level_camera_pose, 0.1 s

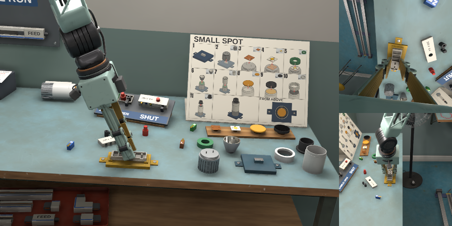R -80 642 1122, 37 93 0, 1 0 100, 32. Camera 688, 3 42 90, 100 -6 0
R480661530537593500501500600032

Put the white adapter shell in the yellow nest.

R480662530537593500501500600029
